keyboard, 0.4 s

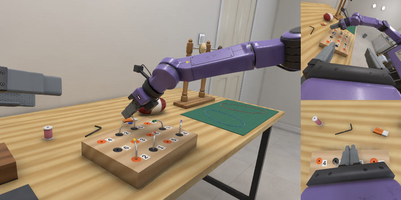R -64 234 679, -58 74 33, 50 1 87, 5. L -182 91 341, 67 21 71, 72 -39 -57, 94. Camera 327, 2 26 97, 100 -6 0

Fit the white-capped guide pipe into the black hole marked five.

R> f7 x5
